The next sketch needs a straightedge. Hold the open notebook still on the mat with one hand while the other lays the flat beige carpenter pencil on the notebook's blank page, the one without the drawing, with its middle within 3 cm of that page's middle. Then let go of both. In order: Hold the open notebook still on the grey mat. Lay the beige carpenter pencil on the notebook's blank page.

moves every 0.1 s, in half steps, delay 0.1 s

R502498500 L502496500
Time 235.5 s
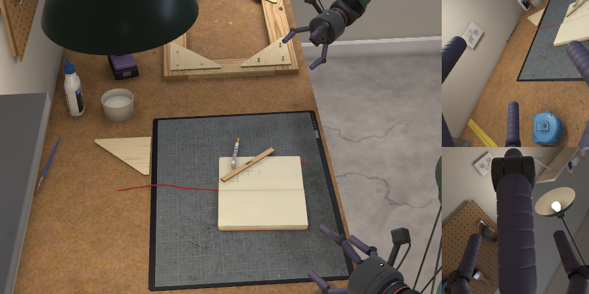C541 R545765645438507422578501437102e625685674 L541751464441507580579525556102e629688454

R496502489508496502500 L501504515495500497500
R485510472520490504500 L501516537487500495500
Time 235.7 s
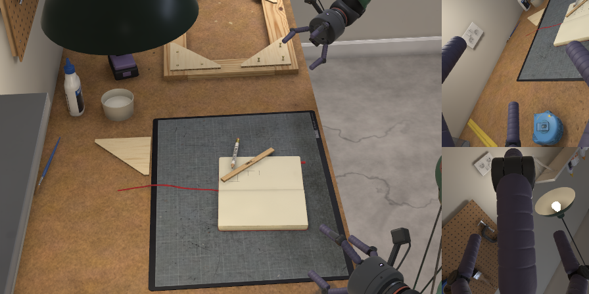C541 R545765645438508422578501438102e624685673 L541751464441508580579525556102e629688454

R472522449535480509500 L499532567476500489500
R459534430549472512460 L497546593466500485460
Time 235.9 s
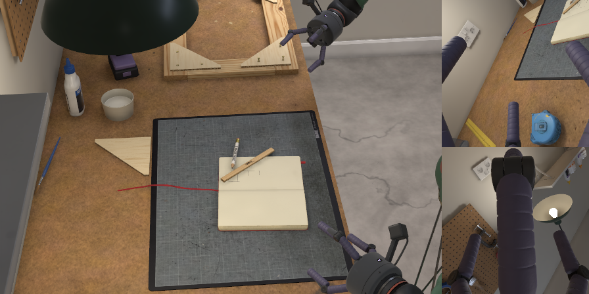C541 R542767641442514420581509442102e622685672 L541754469441514580580527554102e629685456

R453540419558468514460 L498556612459500481460
R450544414564466515460 L498562618455500479460
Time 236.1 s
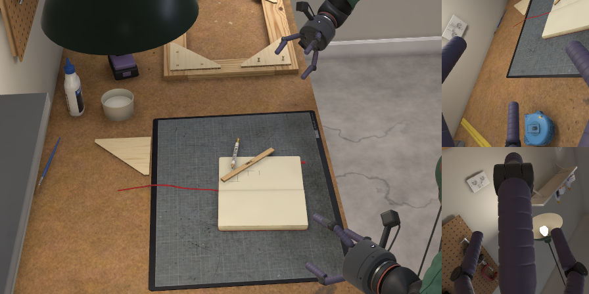C541 R538771634449526418586521454080e618684668 L540759479442527577581529551102e630680461

R450544414564466515460 L498564618453500478500
R450546414564466515479 L499564616453500478500
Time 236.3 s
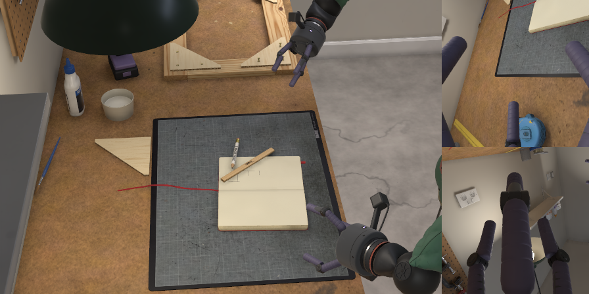C541 R533775626457540419589533469043e614683663 L539765490445541572583530547092e630676466

R450546416564466515500 L499566616453500478460
R447548418564466517500 L499568614455498479460
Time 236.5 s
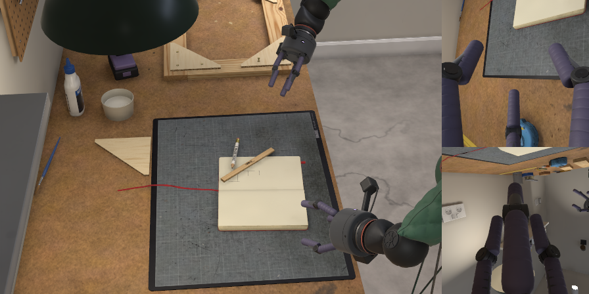C541 R528780618463554424590542486039e610682658 L539772500448555565585531542054e628673471

R449550418564466517500 L500570612455498481460
R449552420564466515500 L500570610453500480460
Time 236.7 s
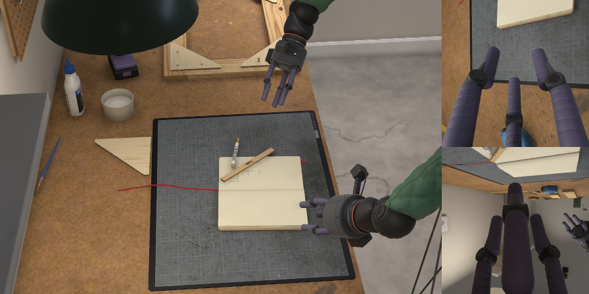C541 R523784611468566432588547505039e605682652 L539778511451566557587531538021e626671477

R457546430556472514500 L501564596459500481500
R464536446547478512500 L499550573468500485500
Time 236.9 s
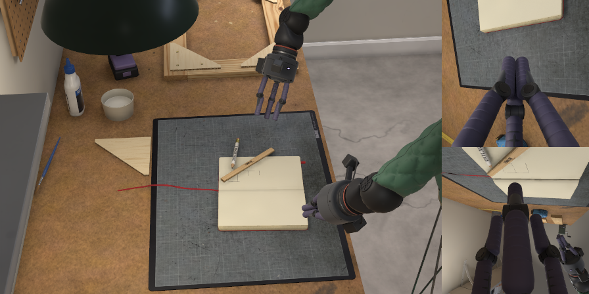C541 R519789604472577443585548523039e601683646 L539785520456577547589531533002e621671483

R474530458537482510500 L501540555476498489500
R479524465531484508500 L503534547478498489500
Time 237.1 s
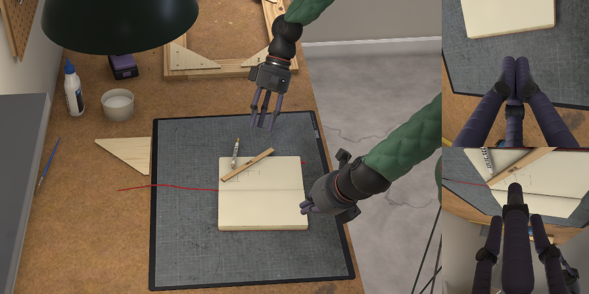C541 R516792600473583451581547534039e598684641 L538789526459582540590530531002e617671487

R482522468527486508500 L501532543479500492500
R486518477521490506500 L501526535485500493500
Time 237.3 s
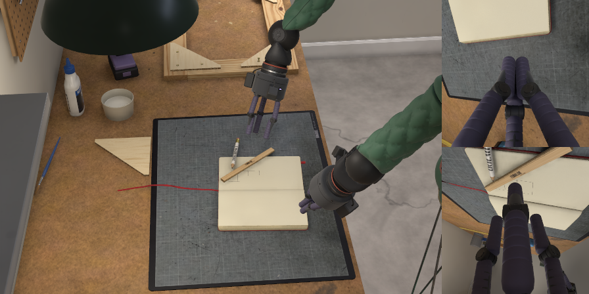C541 R514795597473586457578546542039e595684638 L538792530461586535591529529002e613670490

R489514482516492503500 L501518525491500496500
R493508486512494502500 L503512517493498496500
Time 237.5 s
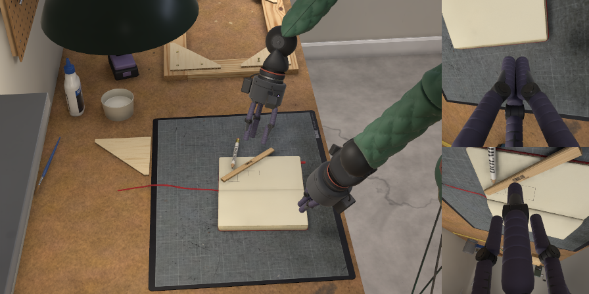C541 R513797595473588461577544546039e594685635 L538794532463587532592529528002e610671492

R495506487512494502500 L503512517493500496500
R494508489511494504500 L503514515493500496500
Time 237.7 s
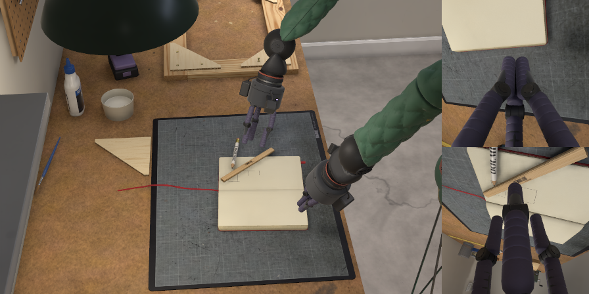C541 R512797594473589464576543549039e593686634 L538795534464588530592528528002e608671493

R494510489511494504500 L501512516492500498500
R494510489512494502500 L503512517493500496500
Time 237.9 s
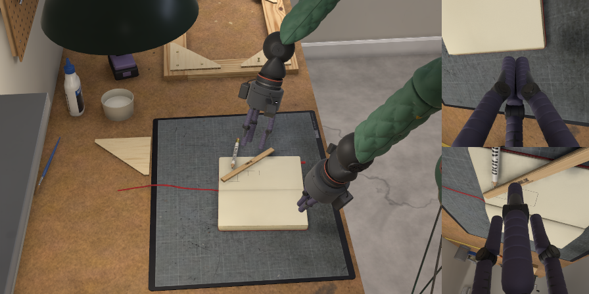C541 R511799593473590466574542552039e592686632 L538797535465589528592528527002e607672495

R494508489512494502500 L501510516492498498500e482508519
R491510484513494505500 L502516519491498496500e479512524
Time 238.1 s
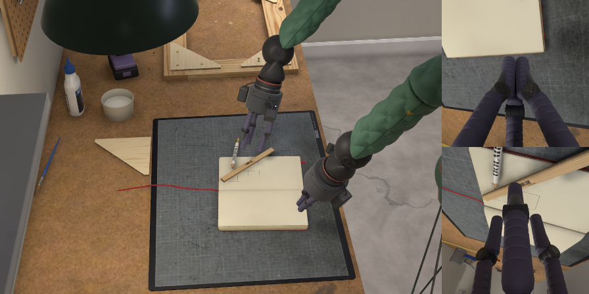C541 R510800592473591469573541555039e591687631 L538798537465590526592528527002e606673497

R489516482515492505500 L500520522489500496500
R491514484513492505500 L500518518491500496500
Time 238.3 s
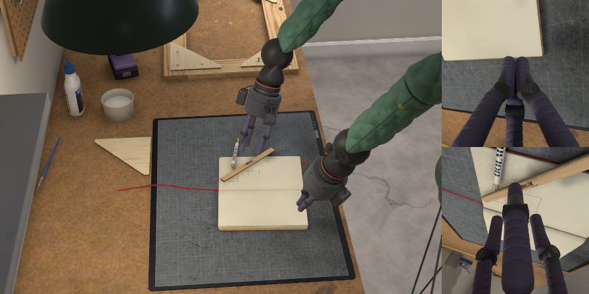C541 R509801590472592472571539559039e590688629 L538800539467592523593527526002e604674499

L502508511494500499500
hold
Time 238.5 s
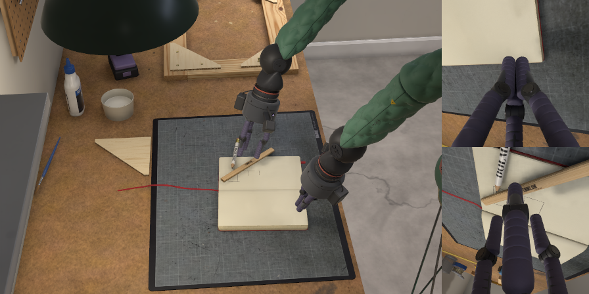C541 R508803589472593475569538562039e589689627 L538802540468592521593527525002e603675501

hold
hold
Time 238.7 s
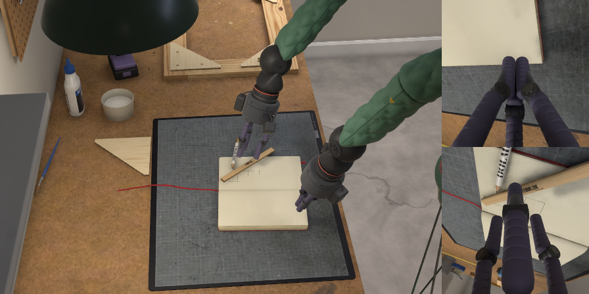C541 R508802589472593475569538562039e589689627 L538801540467592520593527525002e604675501

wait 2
L504498501
R504494501 L506496501
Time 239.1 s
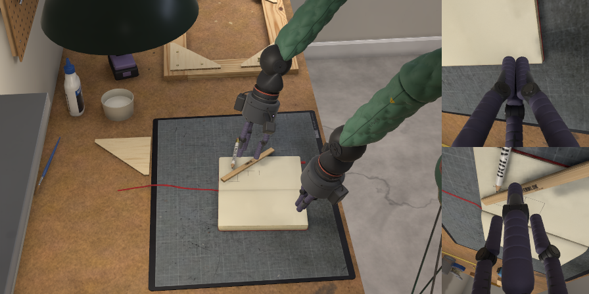C541 R508802589472593475569538562039e589689627 L538802540467592520593527525002e604675501

L506496501
hold
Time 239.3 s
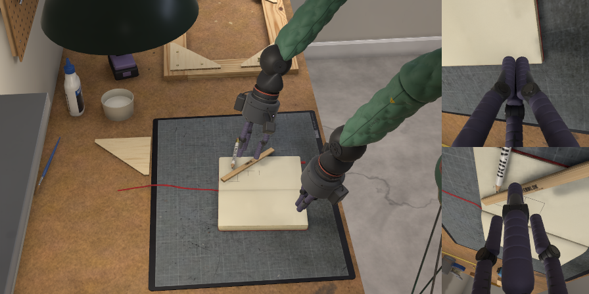C541 R508802589472593475569538562039e589689627 L538801540467592520593527525002e604675501

hold
hold
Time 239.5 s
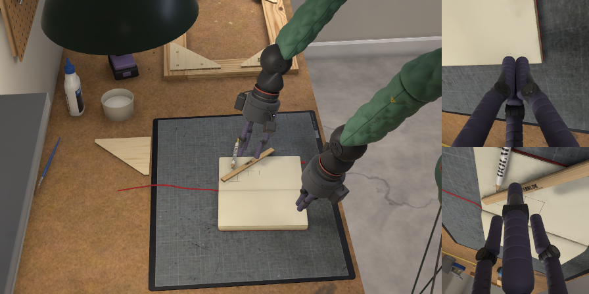C541 R509802590472593475569538562039e589689627 L538801540467592520593527525002e604675501

R501512496500500498500 L501512504
R499526494500502498500 L497526505
